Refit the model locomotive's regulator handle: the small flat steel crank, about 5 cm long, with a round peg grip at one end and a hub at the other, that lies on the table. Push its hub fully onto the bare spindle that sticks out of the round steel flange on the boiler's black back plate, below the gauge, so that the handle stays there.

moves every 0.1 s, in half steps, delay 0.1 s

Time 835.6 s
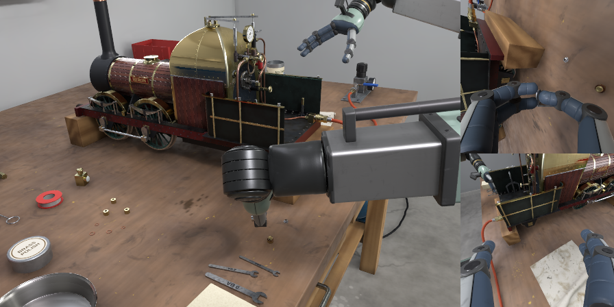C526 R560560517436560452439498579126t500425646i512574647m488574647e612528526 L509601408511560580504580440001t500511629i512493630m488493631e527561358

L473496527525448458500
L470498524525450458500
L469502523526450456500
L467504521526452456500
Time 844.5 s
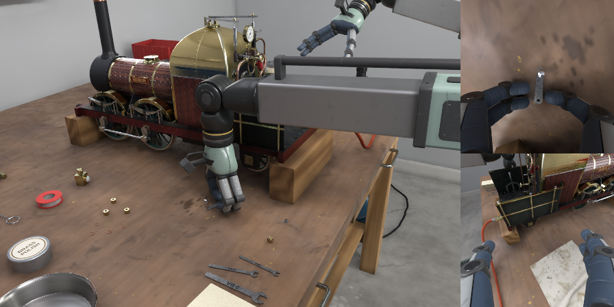C526 R560560517436560452439498579126t500425646i512574647m488574647e612528526 L491618425500600500454500589020t500519629i512482630m488482631e512556413

L500500500
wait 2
Lt500496500i500504500m500505500
hold
Lt500496500i500504500m500505500
Lt500497500i500504500m500505500
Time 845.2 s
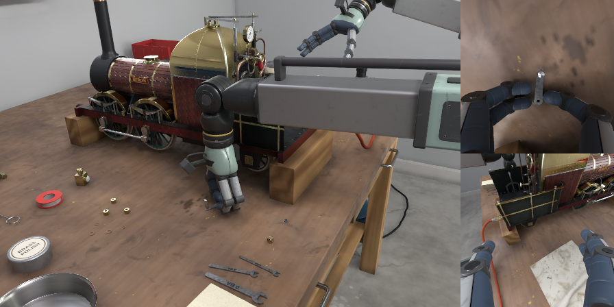C526 R560560517436560452439498579126t500425646i512574647m488574647e612528526 L491618425500600500454500589013t500516629i512486630m488486630e512556413

Lt500497500i500504500m500505500
Lt500497500i500504500m500505500
Lt500496500i500505500m500505500
Lt500502500m500499500
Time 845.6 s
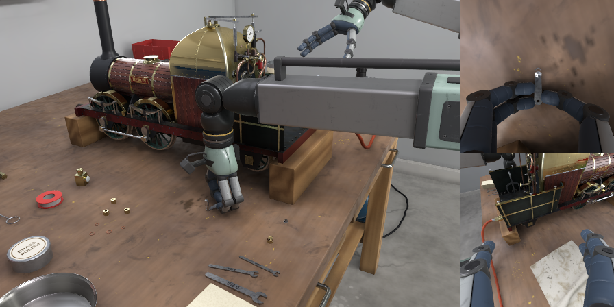C526 R560560517436560452439498579126t500425646i512574647m488574647e612528526 L491618425500600500454500589006t500513630i512490630m488491631e512556413

Lt500499499i500501500m500502499
Lt500494496i500503497m500505497
Lt500489494i500506496m500509495
Lt500489494i500507496m500509495
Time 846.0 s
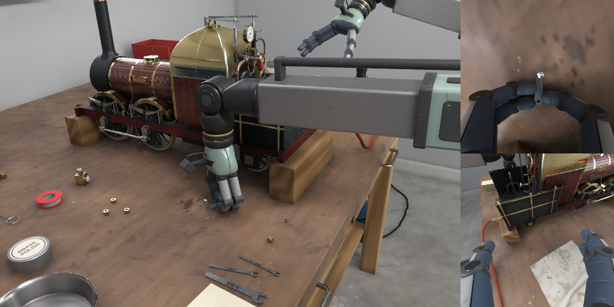C526 R560560517436560452439498579126t500425646i512574647m488574647e612528526 L491618425500600500454500589005t500513629i512491630m488491630e512556413

Lt500489494m500510495
Li500507497
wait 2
L501496499
L500492500
